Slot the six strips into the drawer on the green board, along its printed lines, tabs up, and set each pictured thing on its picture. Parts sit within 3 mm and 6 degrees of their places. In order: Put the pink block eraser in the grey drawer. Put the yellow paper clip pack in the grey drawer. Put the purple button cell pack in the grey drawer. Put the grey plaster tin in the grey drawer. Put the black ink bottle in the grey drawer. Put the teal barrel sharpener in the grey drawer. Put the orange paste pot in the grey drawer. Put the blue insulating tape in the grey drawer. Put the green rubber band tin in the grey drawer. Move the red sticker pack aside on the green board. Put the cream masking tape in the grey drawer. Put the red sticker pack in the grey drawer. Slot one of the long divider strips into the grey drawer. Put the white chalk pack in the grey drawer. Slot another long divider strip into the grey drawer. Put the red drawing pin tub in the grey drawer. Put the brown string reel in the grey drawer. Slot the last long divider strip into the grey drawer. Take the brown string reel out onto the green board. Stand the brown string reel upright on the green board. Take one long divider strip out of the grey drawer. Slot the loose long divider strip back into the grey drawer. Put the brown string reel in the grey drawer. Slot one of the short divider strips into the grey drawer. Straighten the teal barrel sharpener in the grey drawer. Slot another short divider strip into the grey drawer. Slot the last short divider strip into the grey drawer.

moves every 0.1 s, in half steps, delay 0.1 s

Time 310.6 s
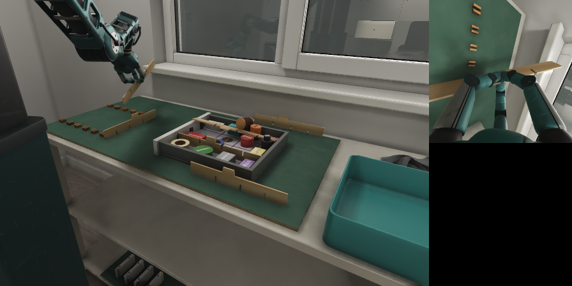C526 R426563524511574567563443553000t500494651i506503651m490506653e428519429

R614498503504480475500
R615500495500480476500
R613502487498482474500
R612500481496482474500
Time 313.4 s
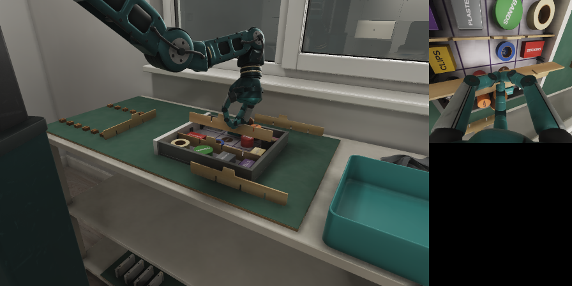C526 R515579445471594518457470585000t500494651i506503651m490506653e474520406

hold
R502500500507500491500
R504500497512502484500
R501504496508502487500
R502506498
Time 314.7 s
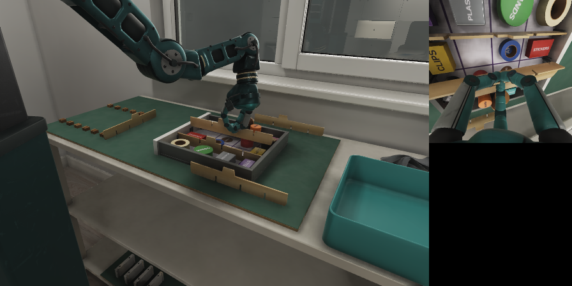C526 R515583445477594524456468584000t500494651i506503651m490506653e470525403

R500522500
R500526500500500502500
R500526500
R498524500
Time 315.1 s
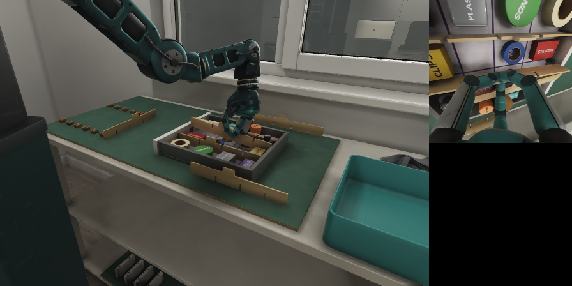C526 R515588445476594525456467584000t500494651i506503651m490506653e471524403

R498522500
R498524500500500500500
hold
hold
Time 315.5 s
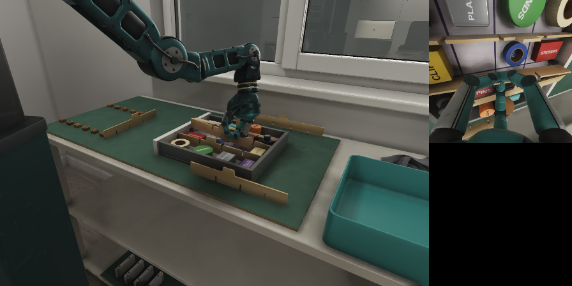C526 R515589445476594526456466583000t500494651i506503650m490506653e472524403

hold
R498520500498498500500
hold
R498518502
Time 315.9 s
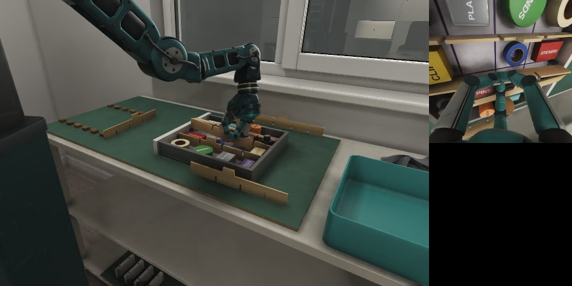C526 R515589445476594526455466583000t500494651i506503650m490506653e471524402

R498518502496498501500
hold
hold
R498516500
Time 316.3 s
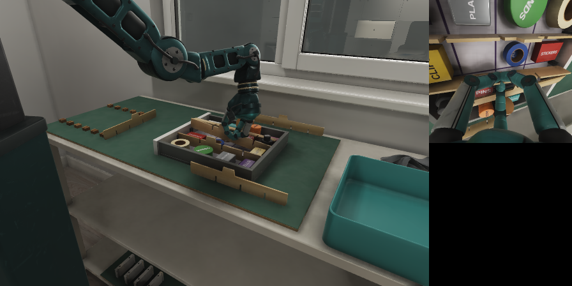C526 R516589445476594525455466582000t500494651i506503650m490506653e472524403

R498514500
R498512500
R498510500
hold
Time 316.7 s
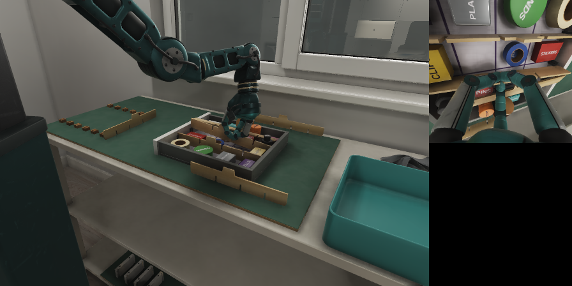C526 R515589445476594525455467583000t500494651i506503650m490506653e471524403

hold
R498508500
R498506500
R498504500
R498502500
hold
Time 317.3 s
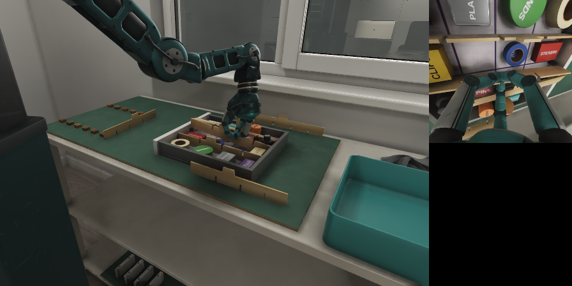C526 R515589445476594525455467583000t500494651i506503650m490506653e471525403

hold
R498500500
R498498500
R498496502
R498494502
hold
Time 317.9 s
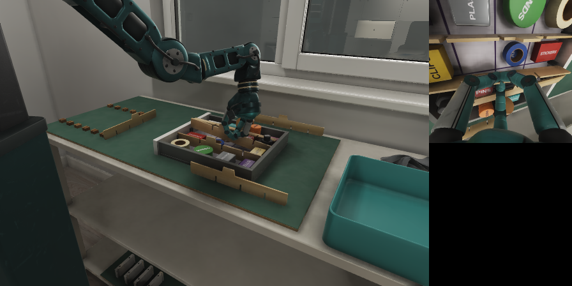C526 R515589445476594524455467583000t500494651i506503650m490506653e471525403

R500494500
hold
hold
R498496500
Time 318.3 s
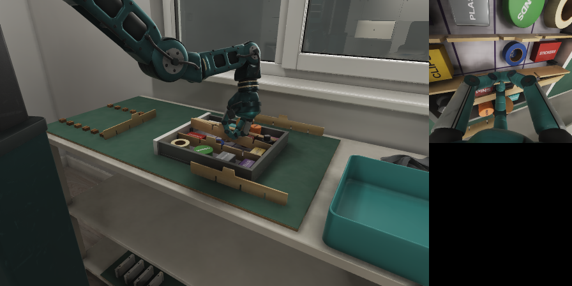C526 R515588445476594524455467583000t500494651i506503650m490506653e471524403

R498496500500500498500
R498494500499500496500
R498492502499500494500
R498492502
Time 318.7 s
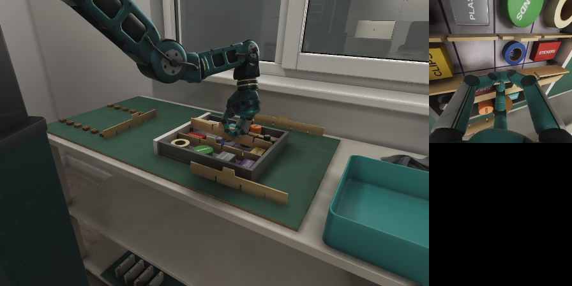C526 R515587445478595524454468583000t500494651i506503650m490506653e470526402

R498492500497498496500
hold
R498496500
hold
